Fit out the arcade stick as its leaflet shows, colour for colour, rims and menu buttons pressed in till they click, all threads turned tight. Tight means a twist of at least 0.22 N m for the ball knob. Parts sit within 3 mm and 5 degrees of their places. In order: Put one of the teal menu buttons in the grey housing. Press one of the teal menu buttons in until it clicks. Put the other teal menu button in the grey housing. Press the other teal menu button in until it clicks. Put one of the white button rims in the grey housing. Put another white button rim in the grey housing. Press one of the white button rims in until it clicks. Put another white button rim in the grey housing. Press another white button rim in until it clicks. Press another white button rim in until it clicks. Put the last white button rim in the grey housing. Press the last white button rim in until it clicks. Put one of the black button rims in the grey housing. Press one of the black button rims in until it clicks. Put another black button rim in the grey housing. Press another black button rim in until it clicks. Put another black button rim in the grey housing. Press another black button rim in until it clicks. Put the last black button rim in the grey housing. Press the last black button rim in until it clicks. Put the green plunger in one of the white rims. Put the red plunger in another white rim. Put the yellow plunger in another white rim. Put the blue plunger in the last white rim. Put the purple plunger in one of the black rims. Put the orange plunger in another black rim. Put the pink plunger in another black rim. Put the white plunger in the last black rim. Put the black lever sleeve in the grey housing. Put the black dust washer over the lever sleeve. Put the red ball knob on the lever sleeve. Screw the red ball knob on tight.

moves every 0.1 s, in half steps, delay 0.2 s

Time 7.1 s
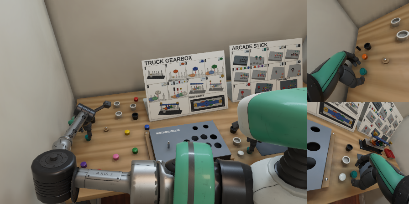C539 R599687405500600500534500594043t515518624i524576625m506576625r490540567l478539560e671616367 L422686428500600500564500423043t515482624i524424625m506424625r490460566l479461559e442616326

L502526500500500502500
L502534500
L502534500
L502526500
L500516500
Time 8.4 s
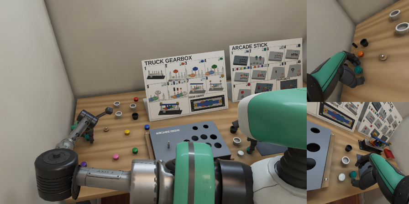C539 R599682405500600500534500594043t515518624i524576625m506576625r490540567l478539560e672613366 L423693428500600500564500423038t515480624i524427625m506427625r490460566l479461559e442617328

R500396498 Lt500491500i500511500m500511500
R500400500 Lt500492500i500505500m500504500
R500418500 Lt500501500i499500500m500500499
R502442500 Lt501495498i499501499m500501499r500500498l500500499
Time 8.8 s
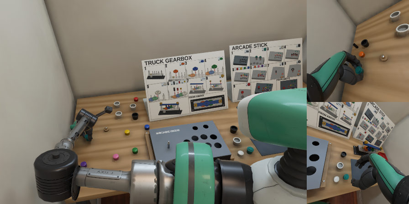C539 R599662405500600500534500594043t515518624i524576625m506576625r490540567l478539560e673605363 L422692428500600500564500423018t515471625i524438626m506438626r490460566l479461559e442617328

R500470500 L500496500t501490497i499505498m500504498r500500497l500500497
L500492500t501488496m500505498l501500497
L506476501t501488497i499507498m500507498r500500497
L518460500500504500500r500500497l501499498
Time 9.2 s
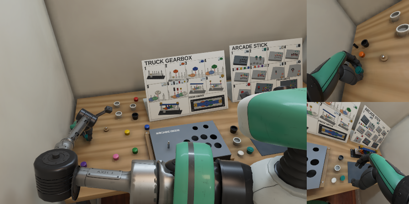C539 R599654405500600500534500594043t515518624i524576625m506576625r490540567l478539560e673602361 L422691428499600500564500423017t515469624i524438625m506437625r490460563l479461557e442617328

L550452500500512500500r500500497l500500498
L582456502500520498500r500500497l500500498
L605466501498522498500r500500497l500500498
L613474502498522500500
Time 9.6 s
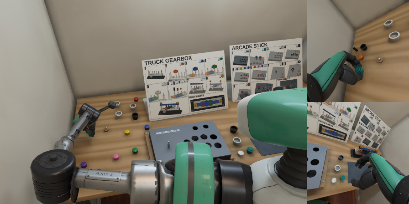C539 R599654405500600500534500594043t515518624i524576625m506576625r490540567l478539560e673602361 L435682428500600500557500418017t515470624i524438625m506438625r491460560l479461554e442615325

L615478503500522500500r500499498l500499498
L615480503500522498500
L615480503500522498500
L615480501498524500500r499499499l500499499
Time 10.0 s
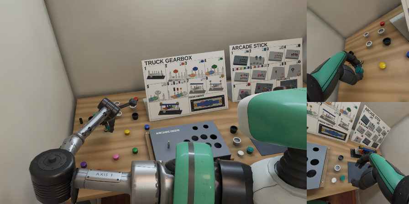C539 R599655405500600500534500594043t515518624i524576625m506576625r490540567l478539560e673602362 L458678429500600500543500410017t515470624i524438625m506438625r491459558l479460552e443615325

L615480503500524500500
L615480503500524498500
L615480503500524498500i499504499r500499499
L615478503498524498500
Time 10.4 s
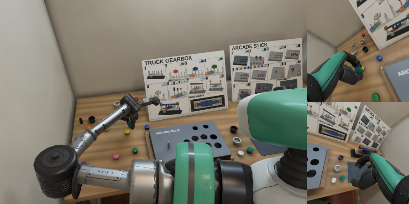C539 R599655405500600500534500594043t515518624i524576625m506576625r490540567l478539560e673602362 L479674429499600500529501404016t516470624i524439625m506438625r490459557l478459551e443618332

L615478503498524500500
L615480501500524500500
L615480501500522500500e525528574
L615482501500522498500
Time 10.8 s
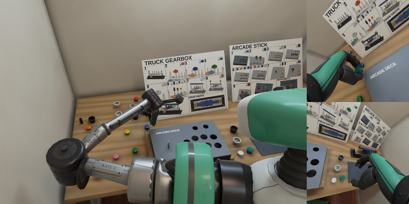C539 R599655405500600500534500594043t515518624i524576625m506576625r490540567l478539560e673602361 L503670429499600500512500401016t516470624i523439625m506437625r490458556l478459551e445625344

L615484503500520498500
L615492503500522500500
L613504502500526500500
L605520501500528500500
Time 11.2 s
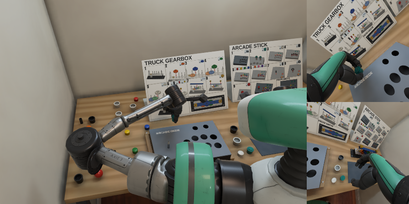C539 R599655405500600500534500594043t515518624i524576625m506576625r490540567l478539560e673602361 L530667430499600500494500400016t516470624i523439625m506437625r490458556l478459551e453631361

L577538500500520498500
L547548498e522518521
R500498498 L518542498
L504528499
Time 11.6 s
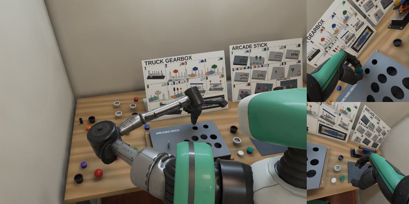C539 R599655405500600500534500594043t515518624i524576625m506576625r490540567l478539560e673602362 L544675430500600500483500401016t516469624i523439625m506437625r490458556l478459551e462636371

R500498500
L498504500
L500500500t499489497i500504499m499507497r500499499
hold
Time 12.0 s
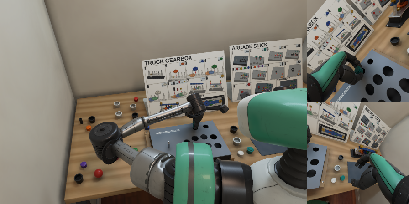C539 R599654405500600500534500594043t515518624i524576625m506576625r490540567l478539560e674602361 L544678430500600500483500401016t516469624i523439625m506437625r490458556l478459551e462637371

hold
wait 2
L502506500
L506514501
L504514501
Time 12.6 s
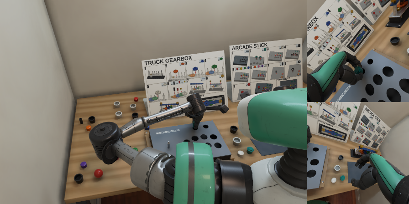C539 R599654405500600500534500594043t515518624i524576625m506576625r490540567l478539560e674602361 L544678430500600500483500401016t515469624i524439625m505438625r490457556l478459551e462638371

L500510500
L498506502
L498504502
L500504500
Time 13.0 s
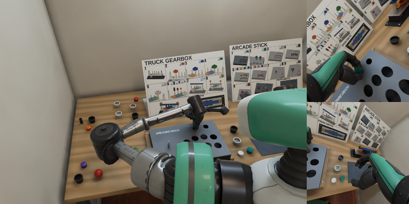C539 R599654405500600500534500594043t515518624i524576625m506576625r490540567l478539560e674602361 L545681430500600500483500401016t515469624i524439625m505438625r490457556l478459551e462639371

L500504500
hold
L500500500
L500500498
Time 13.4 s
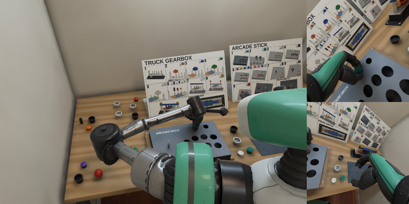C539 R599654405500600500534500594043t515518624i524576625m506576625r490540567l478539560e674602361 L545681431500600500483500401016t515469624i524439625m505438625r490457556l478459551e462639371

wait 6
L500500498
hold
hold
Lt500495499i500502500m500504499
L500502498t500501500i500501500m500501500
Li500499500m500499500
Lt500502500i500498500m500498500
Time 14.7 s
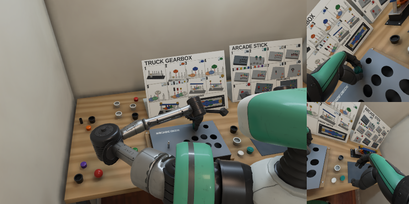C539 R599654405500600500534500594043t515518624i524576625m506576625r490540567l478539560e674602361 L545681430500600500483500401017t515470624i524439625m505437626r490457556l478459551e462639370

Lt500502500i500497500m500498500
L500500500t500503500i500496500m500497500
L498494500504502501500t500508500i500489500m500491500r500501504l500500502
L498486500508502499500t500508500i500488500m501490500l500501503
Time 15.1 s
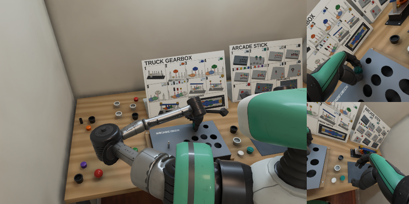C539 R599654405500600500534500594043t515518624i524576625m506576625r490540567l478539560e674602361 L545681430500600500483500401021t515472624i524437625m505435625r490457556l478459551e462639370

L498480500510500499500t500504500i499493500m501494500r500502507l501502506
L498482502510498499500i499499500m501499500
L498488500506500499500m500502500r500500504l500500503
Li500501500r500500502l500500502
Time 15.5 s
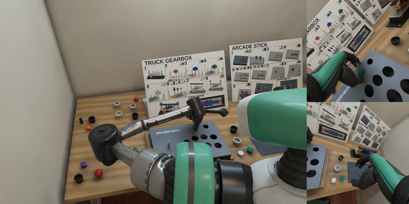C539 R599654405500600500534500594043t515518624i524576625m506576625r490540567l478539560e674602361 L544678431500600507483507402037t515479624i524427625m506426625r490459562l479461556e461638369

Lr500500502l500500502
hold
L501500504r500501502
L504500519
L506500533
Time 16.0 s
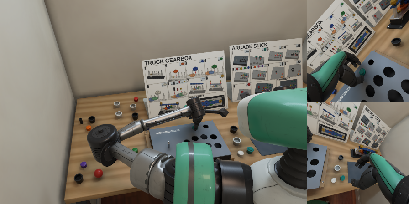C539 R599654405500600500534500594043t515518624i524576625m506576625r490540567l478539560e674602361 L544678431501600507483507402036t515479624i524428625m506428625r490459565l479461559e461638369

L506504531
L503510521
L503516508
L500520502
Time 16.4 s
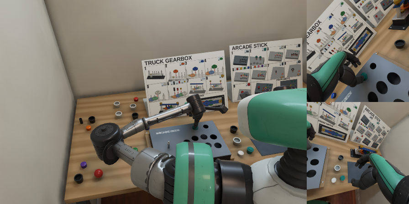C539 R599654405500600500534500594043t515518624i524576625m506576625r490540567l478539560e673602361 L545678436501600507483507402036t515479624i524428625m506428625r490460566l479461559e463639371

L498520500
L498520500t502499501
hold
Lt502499501
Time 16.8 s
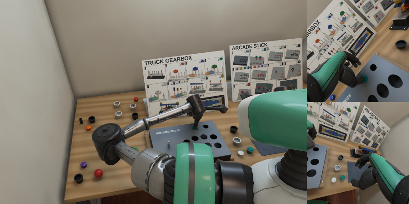C539 R599654405500600500534500594043t515518624i524576625m506576625r490540567l478539560e673602361 L546679436501600507483507402036t514479624i524428625m506428625r490460566l479461559e463640372

hold
hold
R499520504 L498504502t503505501i500495500m500494500
R499542504 L492488503502498500500t503507501
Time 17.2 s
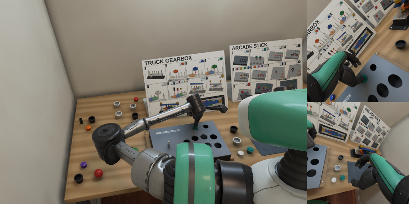C539 R599654405500600500534500594043t515518624i524576625m506576625r490540567l478539560e673602361 L546679436501600507482507402036t514479624i524428625m506428625r490460566l479461559e464640372

R502570502 L469478506502492500500t503508500
R502584498e495528511 L441476507500486500500t500504500
R501594496 L412486507498482500500t499500499
R499590496502500498500 L392492508498480500500t498499500
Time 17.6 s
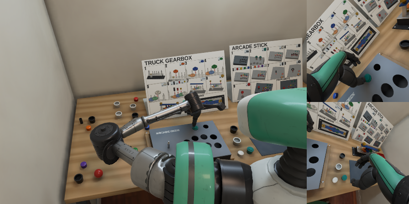C539 R599670405500600499534501594043t515518624i524576625m506576625r490540567l478539560e673607363 L537675438501600506489506401048t517486625i524423625m506422625r490460566l479461559e460637369

R500578498 L384498511496478499500
R500558500 L383500513496478499500
R502538500 L384500511496478499500
R500522500 L384500511498476500500
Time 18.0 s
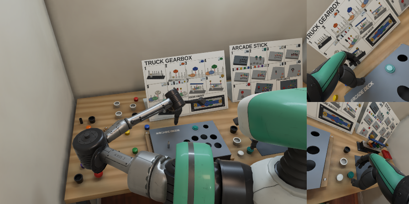C539 R599685405501600500534500594043t515518624i524576625m506576625r490540567l478539560e672614366 L513675440500600504505504400047t515485625i524423625m506422625r490460566l479461559e451632357

R500510498 L386498512498476502500
L384500511496476501500
R500500500 L385500514496476499500
L387500518496478499500
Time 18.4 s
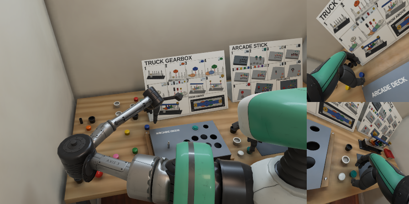C539 R599687405501600500534499594043t515518624i524576625m506576625r490540567l478539560e671615367 L492675442500600502519502402047t515485625i524423625m506422625r490460566l479461559e446627347

L393500535498480502500
L400500554498484502500
L420500576e516516544
L435500595
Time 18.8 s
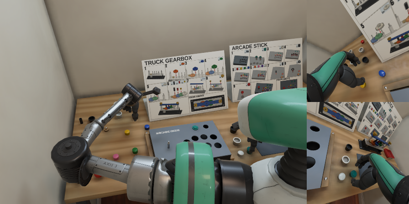C539 R599687405501600500534499594043t515518624i524576625m506576625r490540567l478539560e671615367 L470675449500600500533500406047t515485625i524423625m506422625r490460566l479461559e446626346

L446498604
L450502605502500502500
L453508603
L455518597
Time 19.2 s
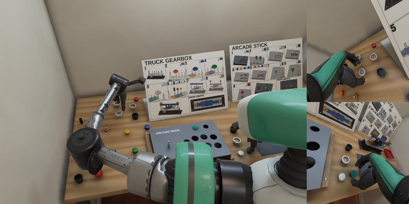C539 R599687405501600500534499594043t515518624i524576625m506576625r490540567l478539560e671615367 L457675469501600499534499406047t515484625i524423625m506422625r490460566l479461559e454631361

L466534576
L477544554
L488540529
L496526512
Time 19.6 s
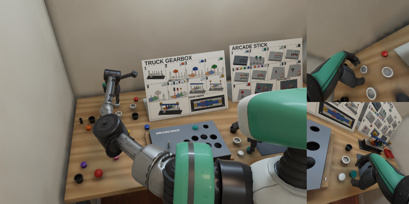C539 R599687405501600500534499594043t515518624i524576625m506576625r490540567l478539560e671615367 L449682484501600499534498406047t515484625i524423625m506422625r490460566l479461559e468634378

L502514502
hold
hold
hold
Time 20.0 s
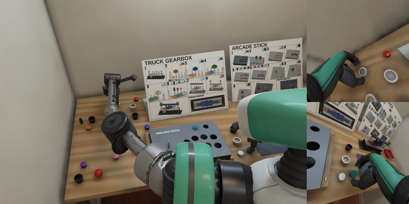C539 R599687405501600500534499594043t515518624i524576625m506576625r490540567l478539560e671615367 L448686486500600500534500406047t515484625i524423625m506422625r490460566l479461559e471635380

hold
hold
L500498500
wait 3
R504514499
R506528499498500502500
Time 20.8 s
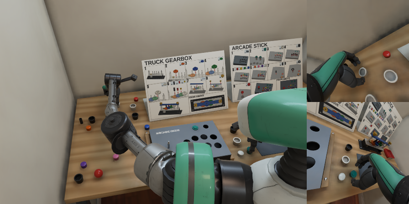C539 R599687405501600500534500594043t515518624i524576625m506576625r490540567l478539560e671615367 L448686486500600500534500406047t515484625i524423625m506422625r490460566l479461559e471635380

R506536499
R502534500
R500528500
R500518500 L500500500
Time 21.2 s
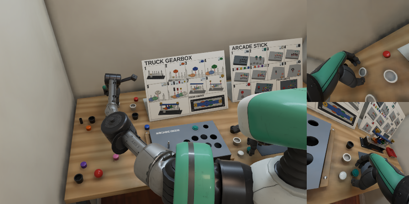C539 R600693405500600499534501594043t515518624i524576625m506576625r490540567l478539560e672618367 L448686486500600500534500406047t515484625i524423625m506422625r490460566l479461559e471635380

R500510498
R500508498
hold
hold
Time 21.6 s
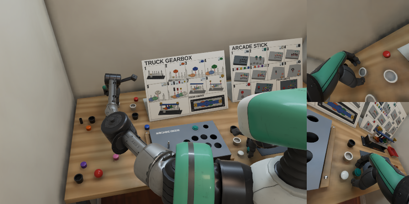C539 R600695405500600500534500594043t515518624i524576625m506576625r490540567l478539560e671620367 L448686486500600500534500406047t515484625i524423625m506422625r490460566l479461559e471635380

R500498498t500505500i500495500m500495500
R500488498t500511500i500489500m500489500
R500488498500500500500t500511500i500488500m500488500
Rt500510500i500488500m500488500
Rt500509500i500495500m500495500
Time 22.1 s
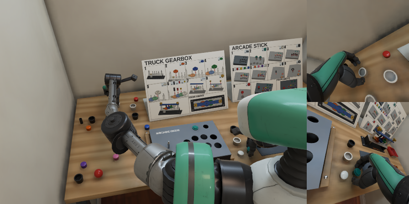C539 R600694405500600500534500594025t515527624i524566625m506567625r490540567l478539560e672619367 L448686486500600500534500406047t515484625i524423625m506422625r490460566l479461559e471635380

Rt500499500i500499500m500499500 L500498500
Rt500504499i499498499m500499499r500500499l501500499
Rt501508497i499495498m500495498r500500497l501500497
R500496500t501513496i499494498m500494497
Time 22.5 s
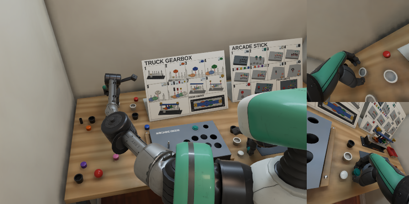C539 R600694405500600500534500594019t515529625i524563626m506563625r490540566l479539559e672619367 L448686486500600500534500406047t515484625i524423625m506422625r490460566l479461559e471635380

R498492500r500500497l501500497
R496476501500498500500t501512497i499493499m500493498r500500497l501500498
R489458507500494500500i499493498r500500497l501500498
R473450519500480500500r500500497l500500498
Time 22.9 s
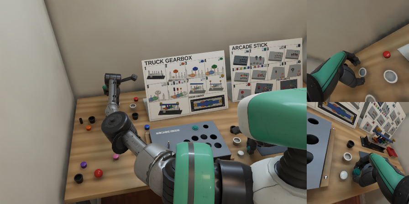C539 R600692405500600500534501594017t515530624i524562625m507562625r490540563l479539556e672618367 L448686486500600500534500406047t515484625i524423625m506422625r490460566l479461559e471635380

R454450528500468500500r500500497l500500498
R438452540500462500500
R427454547500462500500r500501497l500501498e463474523
R425458547500460500500e461476523
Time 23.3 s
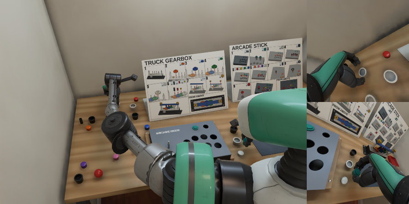C539 R591682411500600499515501599017t515530624i524561625m507562625r490540559l479540554e669613368 L449686486500600500534500406047t515484625i524423625m506422625r490460566l479461559e471635380

R428462545500460500500e461480521
R430464545502460502500r500501499l500501499
R428466545502460502500
R428472545502460502500
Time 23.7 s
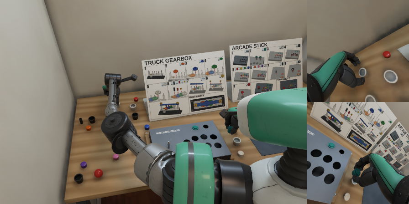C539 R576673420501600499487501599017t515530624i524561625m507562625r490541557l479541552e660609373 L448686486500600500534500406047t515484625i524423625m506422625r490460566l479461559e471635380

R432480544500460500500r499501499l500501499
R443494537500462500500
R456510529502466502500
R469532520502478502500
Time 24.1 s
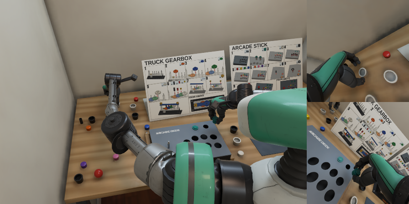C539 R562669429501600499459501591017t515530624i524561625m507562625r490542556l478542551e651609377 L448686486500600500534500406047t515484625i524423625m506422625r490460566l479461559e471635380

R480546514
R489544507
R498532502
R500514500
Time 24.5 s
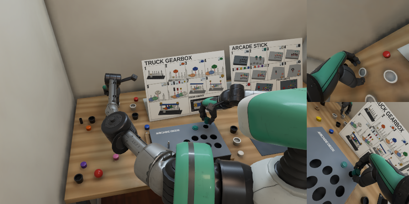C539 R557678433501600500450501587017t515530624i524561625m507562625r490542556l478542551e647614380 L448686486500600500534500406047t515484625i524423625m506422625r490460566l479461559e471635380

hold
hold
R500500500500498500500
Rt502513496m499494497r500501500
R500500500500500500500
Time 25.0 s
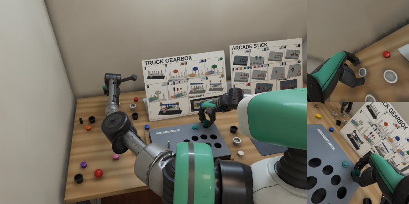C539 R557679432500600500450500587017t515530624i524561625m507562625r490542556l478542551e647615380 L448686486500600500534500406047t515484625i524423625m506422625r490460566l479461559e471635380

hold
hold
R502506498 L502512496
R502514500 L503526494
